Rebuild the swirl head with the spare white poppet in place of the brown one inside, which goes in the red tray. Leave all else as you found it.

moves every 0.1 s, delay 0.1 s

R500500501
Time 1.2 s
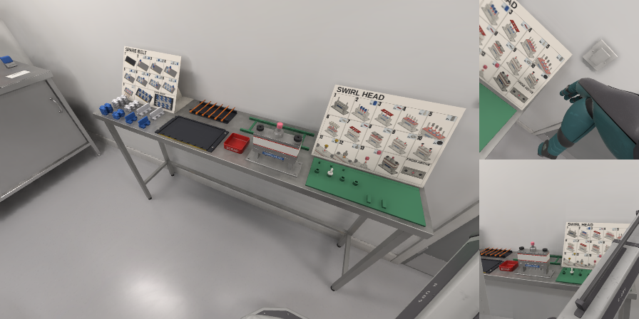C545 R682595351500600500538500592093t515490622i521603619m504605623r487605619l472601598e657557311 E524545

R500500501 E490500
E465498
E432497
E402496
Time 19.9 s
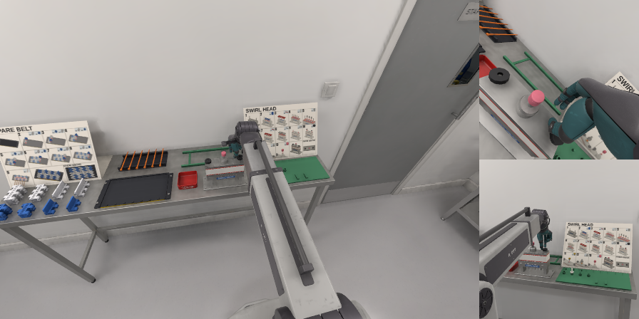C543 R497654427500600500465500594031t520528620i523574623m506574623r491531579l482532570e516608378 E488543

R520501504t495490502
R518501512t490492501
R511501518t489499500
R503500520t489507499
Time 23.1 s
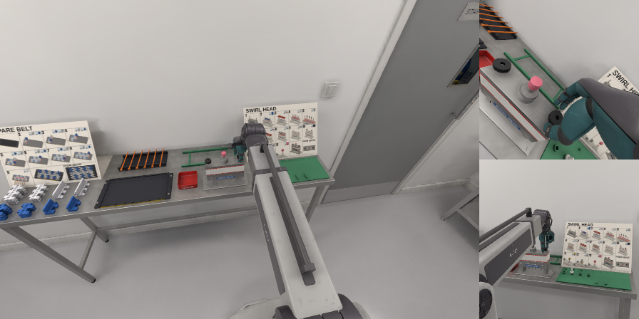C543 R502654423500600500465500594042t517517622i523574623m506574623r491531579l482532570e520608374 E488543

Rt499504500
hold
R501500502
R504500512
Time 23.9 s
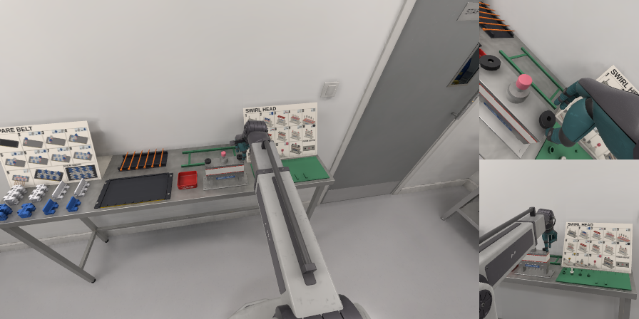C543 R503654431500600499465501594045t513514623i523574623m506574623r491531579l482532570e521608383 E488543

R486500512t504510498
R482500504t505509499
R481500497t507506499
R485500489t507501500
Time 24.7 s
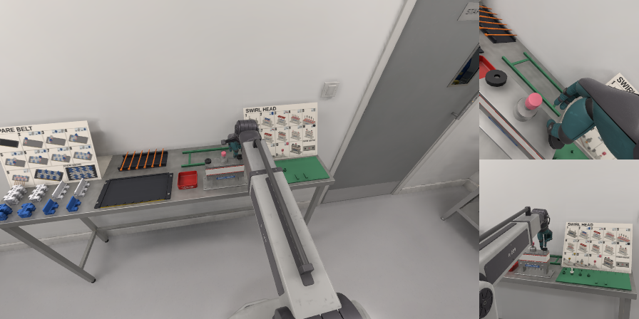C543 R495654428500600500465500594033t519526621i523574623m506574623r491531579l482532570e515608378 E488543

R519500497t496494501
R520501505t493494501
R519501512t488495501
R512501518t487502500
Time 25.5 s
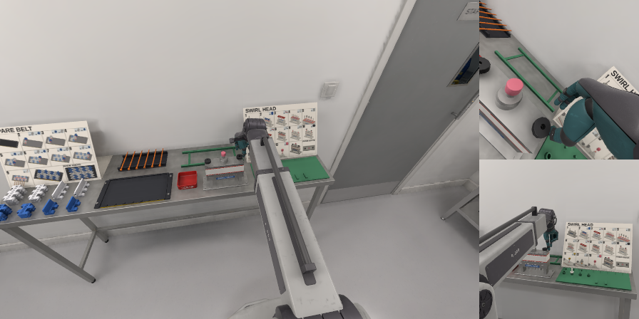C544 R501654434500600500465500594039t509520622i523574623m506574623r491531579l482532570e518608385 E488543

R483500496t503502500
R486500489t504499500
R492500485t505496501
R501500483t504493501
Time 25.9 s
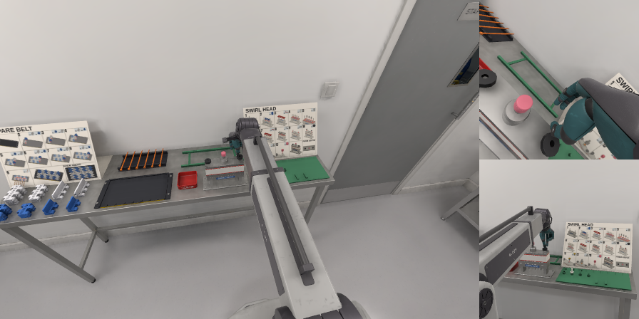C544 R495654431500600500465500594031t513528620i523574623m506574623r491531579l482532570e514607382 E488543

R509500484t502492501
R516500490t500493501
R518500495t497494501
R515500494t496498501
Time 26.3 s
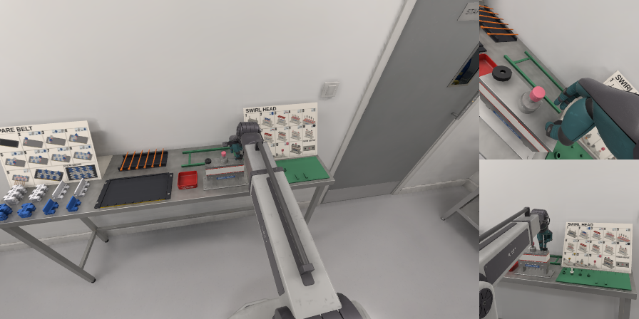C543 R498654426500600500465500594042t519517622i523574623m506574623r491531579l482532570e518608377 E488543

R510500491t495502500
R505500493t497504500
Rt499504500
Rt501503500
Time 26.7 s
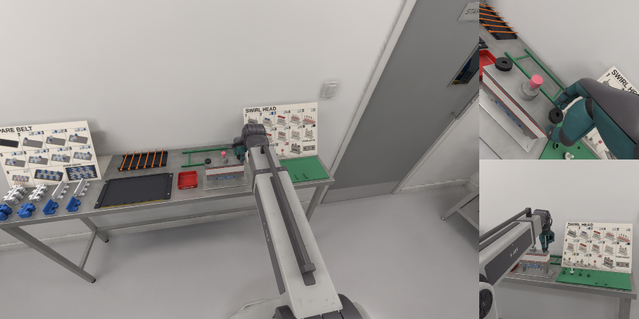C543 R502654423500600500465500594040t514519622i523574623m506574623r491531579l482532570e520608374 E488543

hold
R500501500t501501499i500499500
Rm500499500
Rt500502500i500497500m500498500
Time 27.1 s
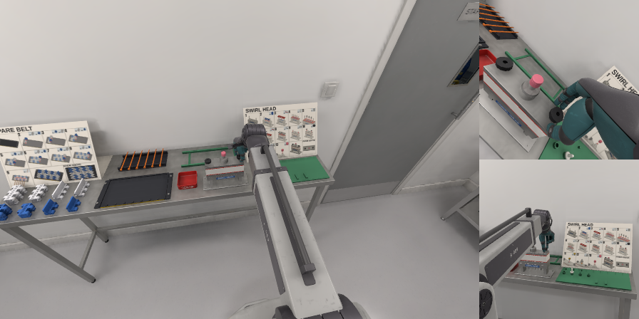C543 R502654423500600500465500594037t515522622i523573623m506574623r491531579l482532570e520608374 E488543

Rt500504500i500494500m500495500
Rt500504500i500494500m500495500
Rt500504500i500494500m500495500
Rt500504500i500494500m500495500
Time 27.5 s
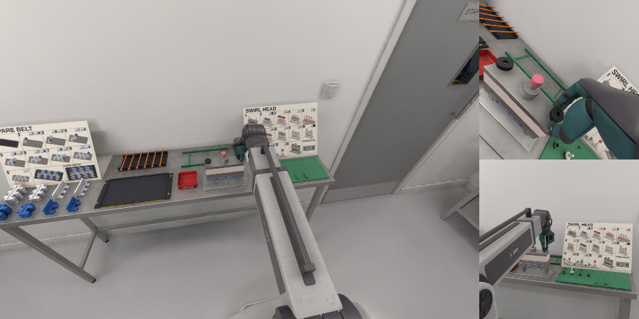C543 R502654423500600500465500594026t515526622i523566623m506568623r491531579l482532570e520608374 E488543

Rt500504500i500493499m500495500
Rt500499500i500498500m500498500
Rt501508498i499495499m500497499r500500498l500500499
Rt501516495i499491498m499493497r500499496l501499497
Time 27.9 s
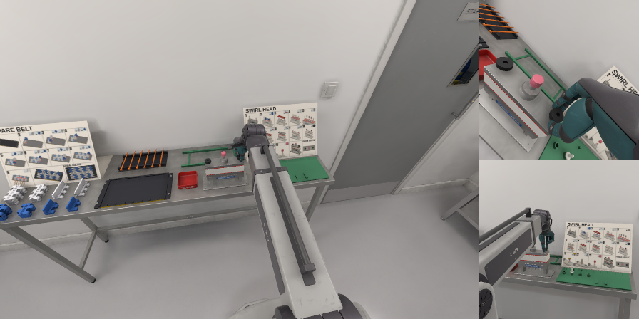C544 R502654423500600500465500594024t515526622i524565623m506566623r491531578l482532570e520608374 E488543

Rt502522492i498488497m499490496l502499496
R501500500500496500500r500499496l502499496
R501500501500478500500t502521493i498487497m500490496r500499496l502500496
R500500501499457500500t502520493r500499496l501499496
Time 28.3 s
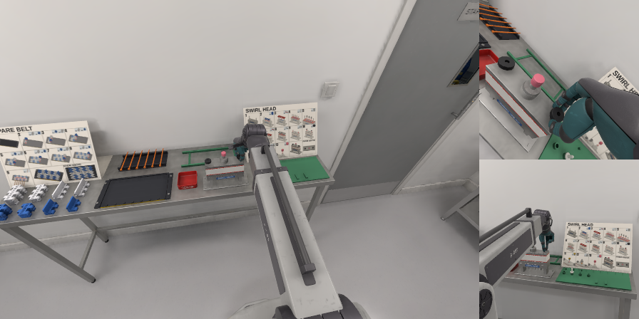C543 R502654423500600500454500589021t515528621i524564623m506565623r492530574l483531565e522608375 E488543

R501500501500445500500r500499496l501499496
R501499501500446501500i498488497r500499496l500499496
R501492502500465501500r500499496
R502485502r500499496l500500498
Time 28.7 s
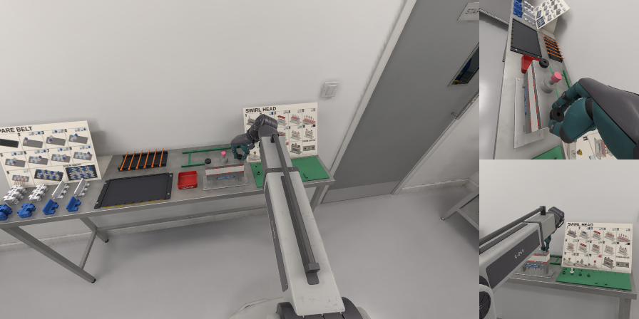C544 R501653423500600501409500541021t515528622i524563623m506564622r492529569l483530560e530606390 E488543

R507483501499501500500r500499496l501501498
R515486500499508500500
R531494500500517501500r500500497l500501499
R547503499500525501500
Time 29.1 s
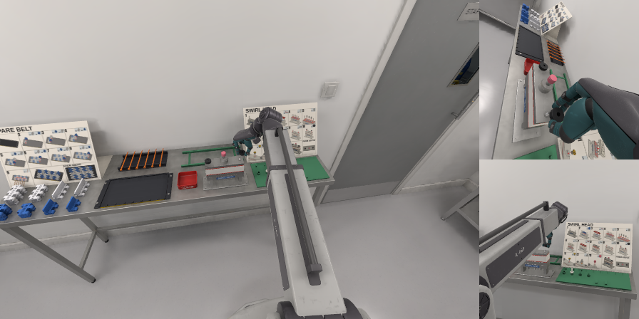C544 R508647423500600500413500550021t515528622i524563623m506565622r492528566l484531557e535602387 E488543

R558512498500530500500
R561518499500531499500r500501498
R558528499500528499500
R553537499500523499500
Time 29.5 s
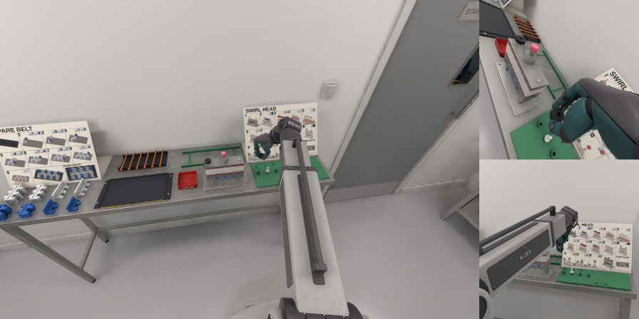C543 R532655422499600500441500581021t515528622i524563623m506564622r492529565l483531557e550608378 E488543

R548544499500518499500
R543547499500514499500
R536544499500511499500
R528539500500509499500
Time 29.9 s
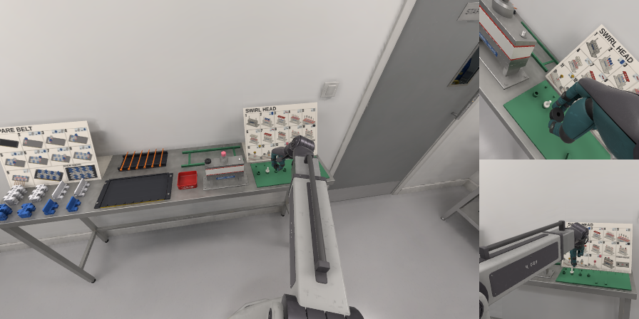C543 R551675422499600500461500592021t515528622i524563623m506564622r492529565l483531557e560623374 E488543

R517533500500506499500
R508529500500503499500
R503524500
R501520501
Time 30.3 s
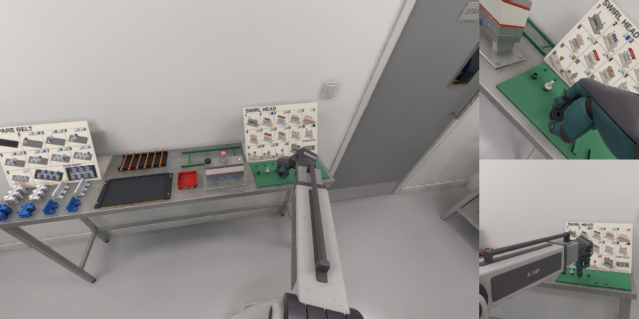C543 R554685422500600500465500594021t515528622i524563623m506564622r492529565l483531557e563633373 E488543

R500514501
R500510500
R500505500
hold
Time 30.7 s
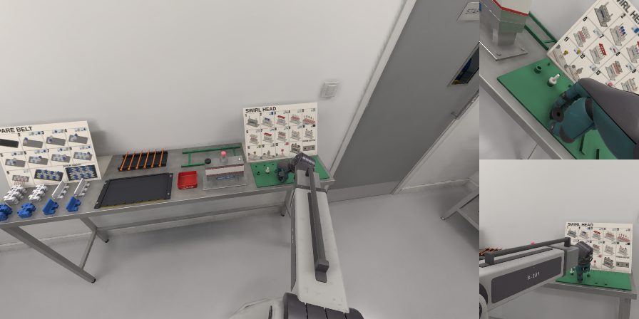C543 R555690422500600500465500594021t515528622i524563623m506565622r492529565l483531557e563637373 E488543

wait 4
R499501502
hold
hold
R500501501
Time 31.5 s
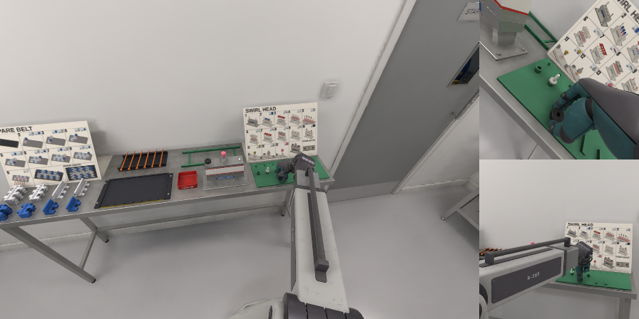C543 R554690422500600500465500594021t515527622i524562623m506564622r492529565l483531557e563637373 E488543

hold
Rt502511497i499494499m500496499
Rt500499500i500499500m500499500r500500501
Ri500501500m500501500r500500501
Rr500500499
Rt500499500i500501500m500501500r500500499
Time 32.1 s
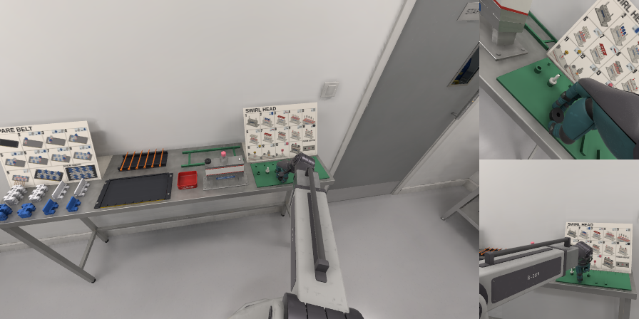C543 R554690422500600500465500594024t515526622i524564623m506566623r492529566l483531557e563637373 E488543

Ri500501500m500501500
Rt500495500i499505500m500505500r500500501
Rt500492500i499513499m500510500r499501506l499501504
Rt500491500i499510499m501511500r499501506l499500506
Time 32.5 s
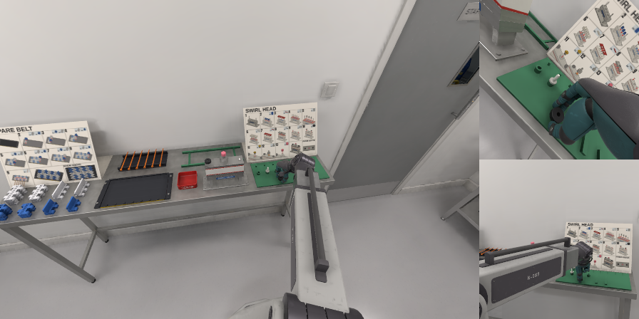C543 R554690422500600500465500594033t515523621i524570623m506570622r492529567l483531558e563637373 E488543

Rt501492501i500505500m501509500r499502509l500500510
Rt500499500l500501509
Rt500503500i500499500r500501503l500500505
Rt500505500i500499500r500501502l500501502
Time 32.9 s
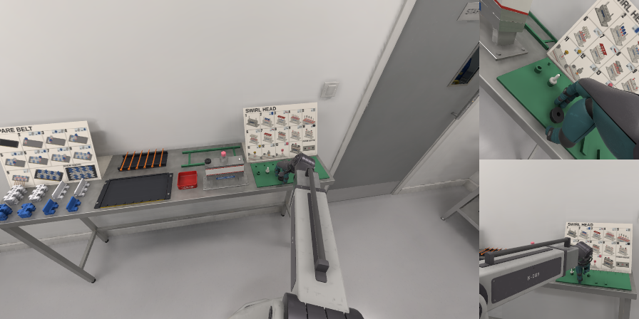C543 R554690422500600500465500594044t515517622i523575623m507578622r491531576l482532568e563637373 E488543

Rm500501501l500501502
Rm500500501
Rt500499500m500499501l500500502
Rt500503500i500498500m500499500
Rt501511498i500494500m500495499r500499497l501500499
Rt502520495i499490499m499490498r500499496l501499496
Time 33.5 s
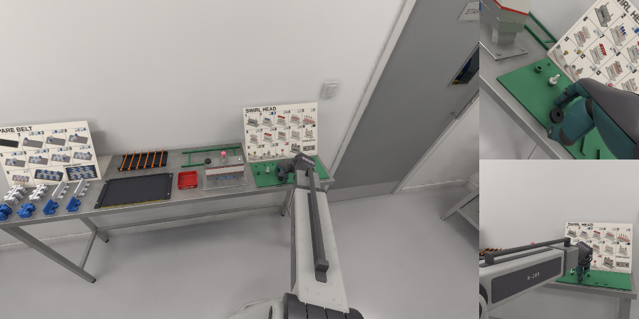C543 R554690422500600500465500594037t515522622i523572623m507577623r491532578l482532570e563637373 E488543

Rt502520494m499489497r500499496l502499496
R500495501t501510497i500496499m500494499l501500498
R500486501t499498500i500502500m501500500r500500501l500501502
R497475500500502500500t499488502i500507500m500505501r500500502
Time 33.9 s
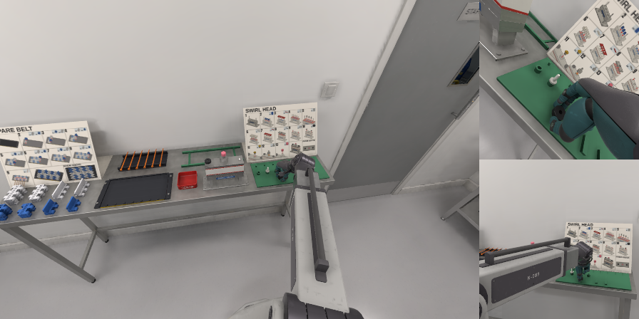C544 R554688422500600500465500594022t517533619i523568623m506571622r491531575l483531566e563635373 E488543

R492465500500505500500t499486502i500509500m500506501r500501503
R481459499500511500500t499488502l500501502
R468456498500519500500l500501502
R457456496500525500500
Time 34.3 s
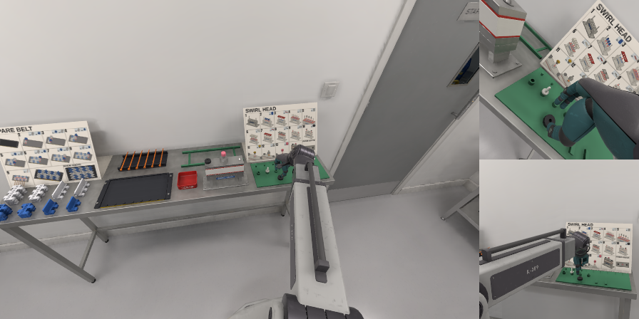C543 R549674422500600500476500597043t515519622i523577623m506577623r491532578l482532569e553622370 E488543

R452456496500527500500
R451457496500527500500l500500501
R452457497500528500500
R450459497500530500500t500501500
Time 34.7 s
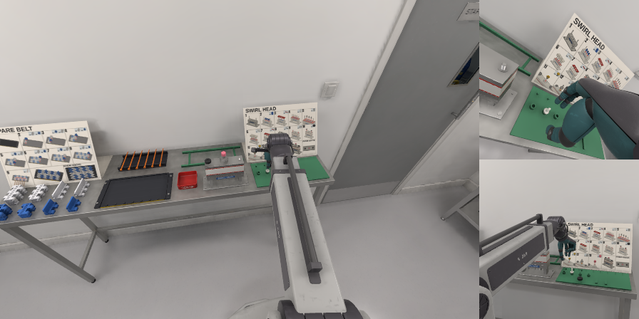C543 R530655419500600500514500599045t515517622i523577623m506577623r491532578l482533570e529607366 E488543

R448462497500532500500t500501500l500500501
R445470497500533500500
R443480498500535500500
R442489499499537500500
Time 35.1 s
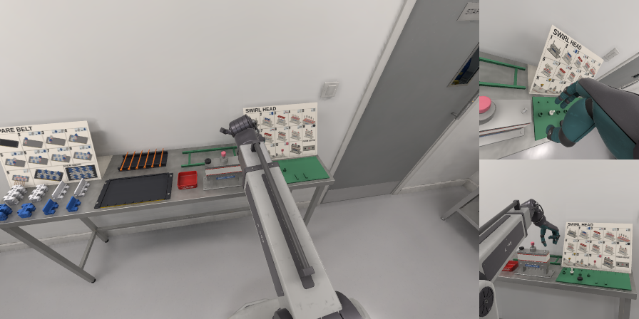C543 R508640417500600501557499582044t515518622i523577623m506577623r491532578l482532570e500596370 E488543

R443495500499538500500
R443500500499537500500
R444503500499536500500
R448510501499532501500
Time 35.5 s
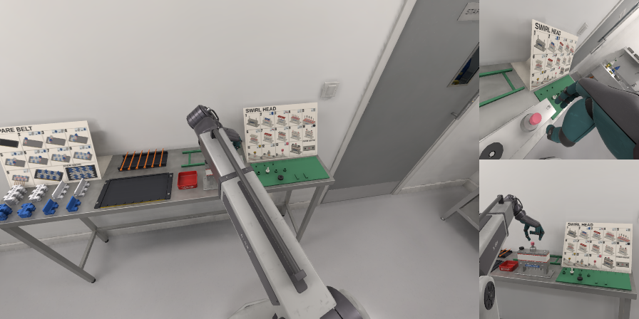C543 R484638416501600501591499541044t515518622i523577623m506577623r491532578l482532570e470594381 E488543

R455520503498524501500
R467526503498515501500
R480525503498508501500
R490521502499503501500
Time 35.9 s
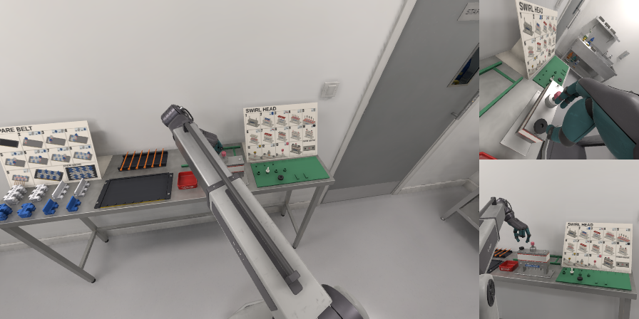C544 R468646416501600501599499511044t515518622i523577623m506577623r491532578l482532570e454601389 E488543

R496518501
R498516501500501500500
R500515501
R501512501
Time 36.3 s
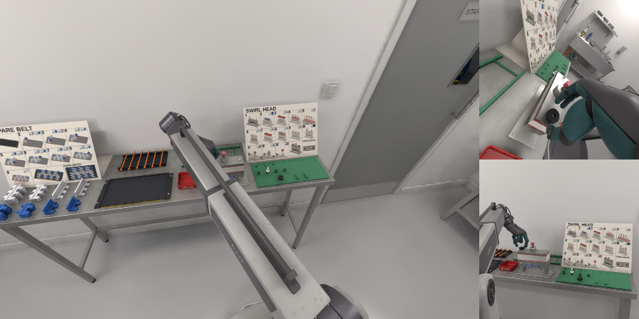C543 R465653416501600500600499508044t515518622i523577623m506577623r491532578l482532570e452607390 E488543

R501507501
hold
hold
hold
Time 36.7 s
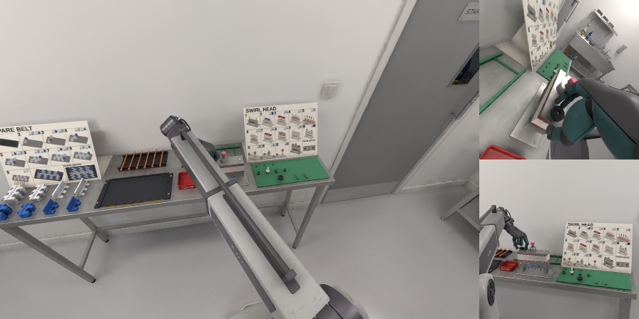C543 R465655416501600500600499508044t515518622i523577623m506577623r491532578l482532570e452609390 E488543

hold
hold
R502499500
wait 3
R502500501t500501500i500499500m500498500
R503500501t500505500i500495500m500495500
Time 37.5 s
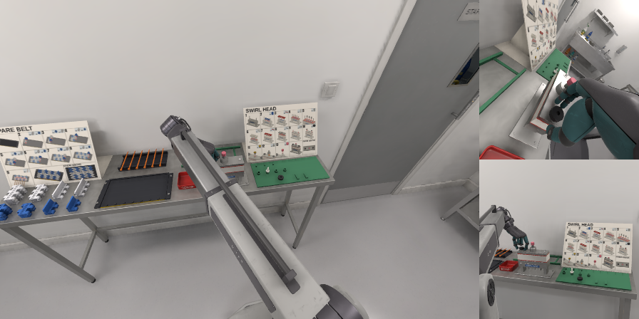C543 R465655416501600500600499508044t515518622i523577623m506577623r491532578l482532570e453608390 E488543

Rm500495500
Rt500504500m500495500
Rt500504500i500497500m500495500
Rt500504500m500495500
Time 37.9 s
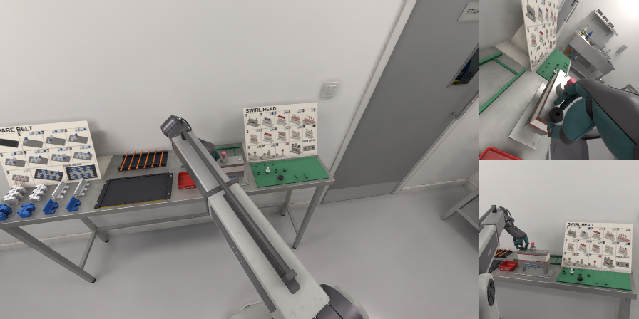C543 R466655416500600500600499508034t515523622i523572623m506571623r491532578l482532570e453608390 E488543

Rt500504500i500497500m500495500
Rt500504500i500497500m500495500
Rt500499500m500495500
Ri500497501m500499500
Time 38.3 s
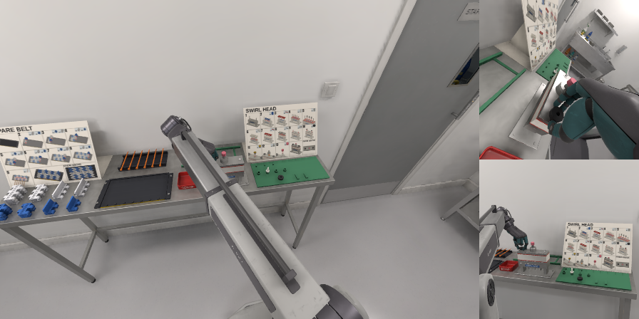C543 R466655416500600500600499508026t515526622i523568623m506565623r491532578l482532570e453608390 E488543

hold
Ri500495500
Ri500493499
Ri500493499
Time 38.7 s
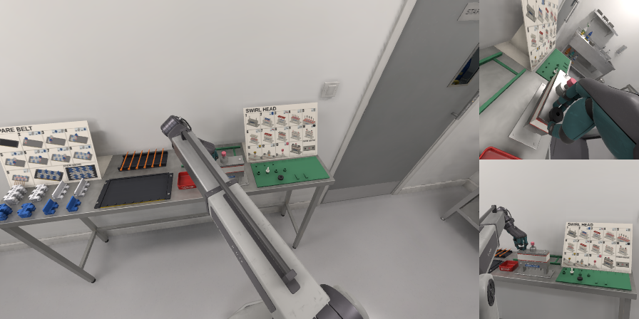C543 R466655416501600500600499508026t515524622i523565623m506565623r491532578l482532570e453608390 E488543

Rt500506499i500497500m500497499
Rt501514496i499493498m500493497r500499496l501499498
Rt502521493i498489497m499489496l501499496
R501499501499496501500t502521493i498488497m499489496r500499496l502499496
R501499501499479501500t501514496i499491498m500492497r500499496l502499496
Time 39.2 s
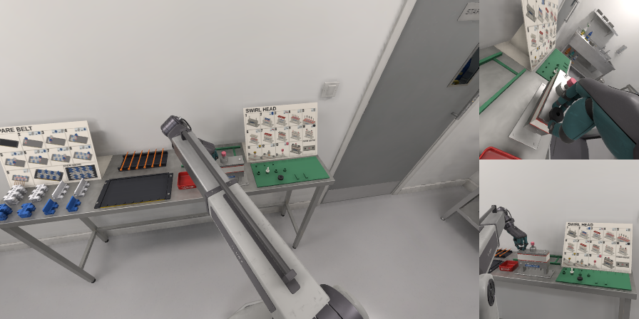C544 R466655416500600500600500509021t515527622i524563623m506564623r492531576l482532567e453608389 E488543

R501499500500461500500m500493497r500499496l501500496
R501499500501451500500t500515496m500492497r500499496l501499496
R501499500500449500500t500517495i498490498r500499496l501499496
R501499500500448501500t500519494i498489497m500490496r500499496l501500496
